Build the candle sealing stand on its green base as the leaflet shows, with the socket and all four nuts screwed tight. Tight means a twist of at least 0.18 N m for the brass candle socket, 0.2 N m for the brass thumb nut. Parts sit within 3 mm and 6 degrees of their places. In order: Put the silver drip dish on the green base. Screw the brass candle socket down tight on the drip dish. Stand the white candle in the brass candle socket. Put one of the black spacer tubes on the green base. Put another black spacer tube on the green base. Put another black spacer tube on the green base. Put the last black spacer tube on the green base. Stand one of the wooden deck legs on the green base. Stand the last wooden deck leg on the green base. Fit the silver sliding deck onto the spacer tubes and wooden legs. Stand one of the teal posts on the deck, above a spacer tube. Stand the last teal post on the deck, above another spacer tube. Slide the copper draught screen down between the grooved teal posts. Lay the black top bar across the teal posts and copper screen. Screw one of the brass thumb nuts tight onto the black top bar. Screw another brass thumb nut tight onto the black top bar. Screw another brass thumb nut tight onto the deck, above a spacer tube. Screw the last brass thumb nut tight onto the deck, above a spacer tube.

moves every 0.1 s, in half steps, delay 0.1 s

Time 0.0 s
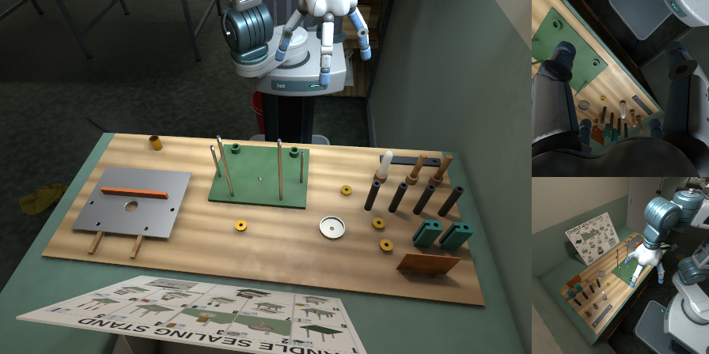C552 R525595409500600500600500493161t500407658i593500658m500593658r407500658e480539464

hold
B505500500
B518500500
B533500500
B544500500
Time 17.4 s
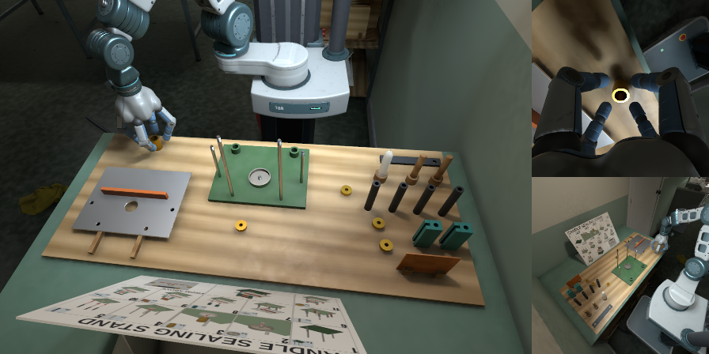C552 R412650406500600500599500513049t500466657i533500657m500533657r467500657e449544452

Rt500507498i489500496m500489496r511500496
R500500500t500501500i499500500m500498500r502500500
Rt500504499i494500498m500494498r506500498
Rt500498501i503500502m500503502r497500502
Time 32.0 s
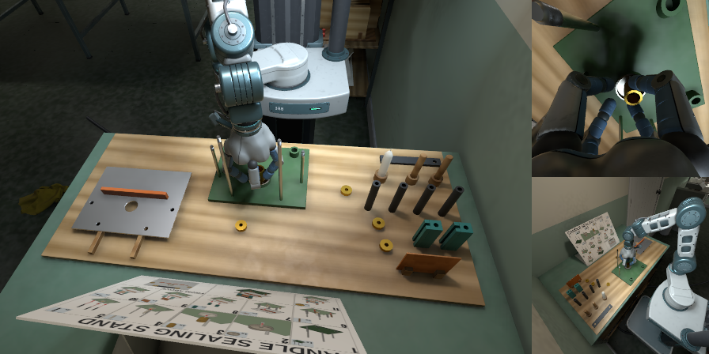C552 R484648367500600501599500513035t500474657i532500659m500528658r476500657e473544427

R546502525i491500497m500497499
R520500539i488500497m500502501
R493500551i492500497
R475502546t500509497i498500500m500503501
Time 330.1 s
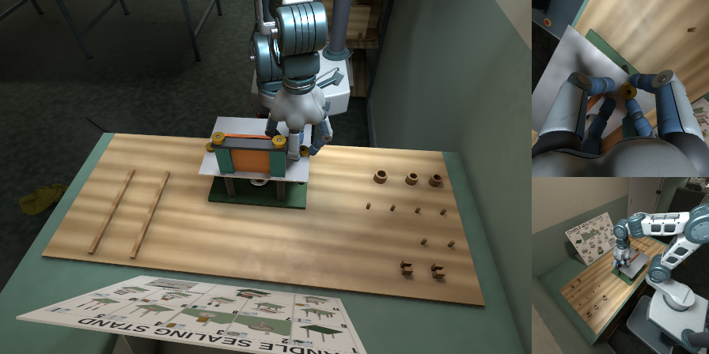C552 R509626368500600500480500402030t500475658i533500660m500524658r476500658e498540437

R532502473t500501499i488500496m500501500
R550500489t500506498i491500497
R549502509t500510497i497500499
R529502533t500511496i502500501
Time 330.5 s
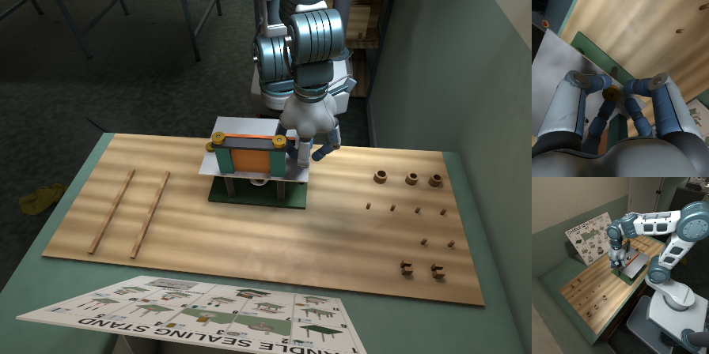C552 R516627364500600500479500402032t500473658i520500656m500523657r469500659e501539432

R508502550t500508497r508500498
R489500546t500501500i503500501r513500496
R467500526t500497501r513500496
R447502508m500493498r510500496
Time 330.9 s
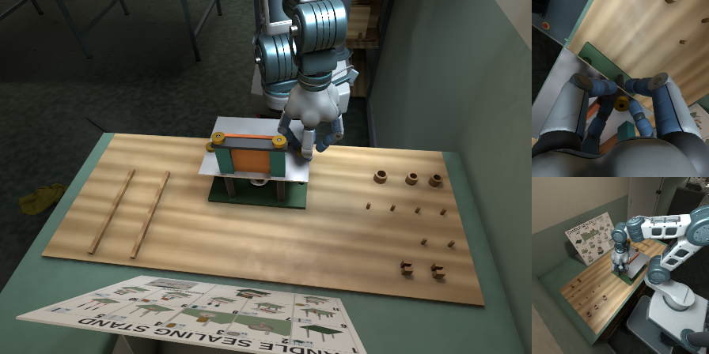C552 R516627371500600498480499402034t500479656i523500657m500532660r474500658e499540439

R448502489m500488497
R470500465m500486496r501500500
R493502449m500490496r496500501
R510502449t500502500i490500497m500496498r495500502
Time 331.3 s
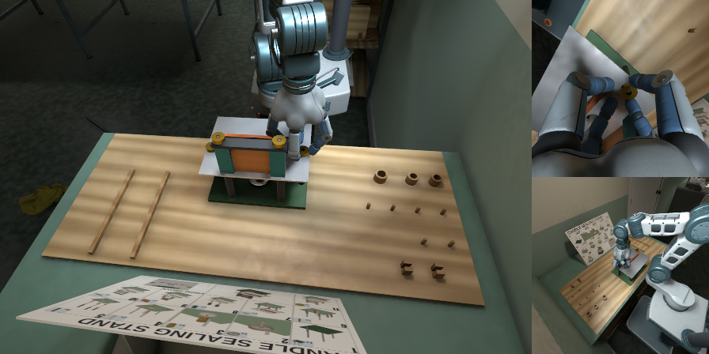C552 R509627368500600500480500402029t500475658i533500660m500523657r481500656e498540437

R532500473i489500496m500502500
R550500492t500506499i491500497m500504502
R549502509t500511497i497500499
R529502531t500511496i501500501m500502501
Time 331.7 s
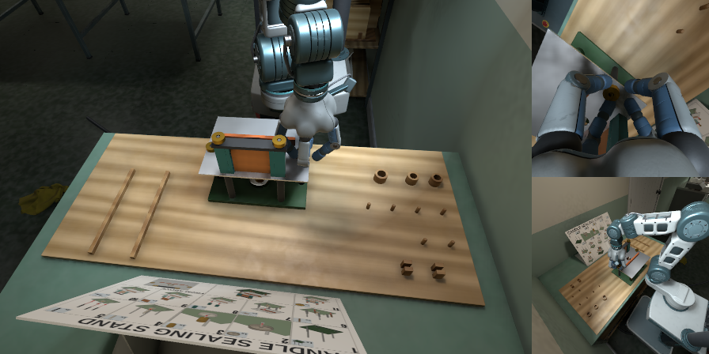C552 R515627364500600500479500402031t500473659i521500656m500523657r469500659e501539432

R508502550t500508497i503500501r507500498
R489502549t500501499r513500496
R467500526t500497501r513500496
R447502508t500496501m500493498r509500497
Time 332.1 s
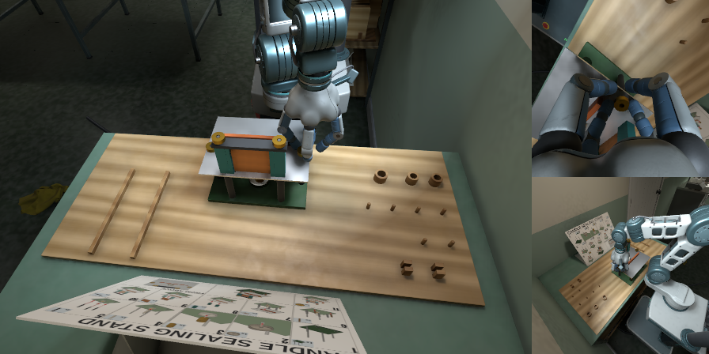C552 R515627371500600498480498402037t500479656i523500657m500534660r477500657e499540440

R449502487m500487496r505500498
R470500465m500486495r501500500
R493502449m500490496r497500501
R510502449i490500497m500496499r495500502
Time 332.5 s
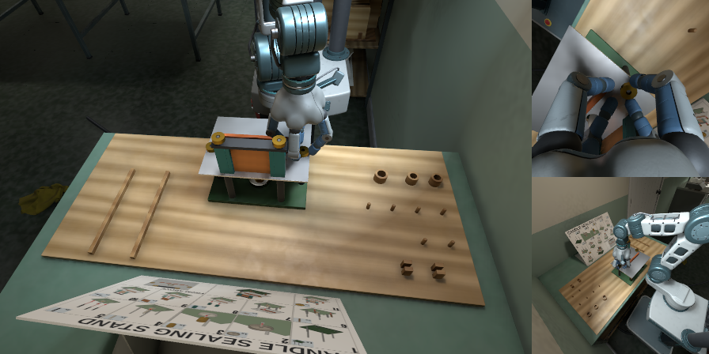C552 R509627366500600500480500402027t500475658i532500660m500521656r480500656e499539434

R530500474i489500497m500502501
R550500492t500506499i491500498m500504502
R549502509t500510497i495500498m500498500r505500499
R530502532t500511495i493500496m500492496r511500495
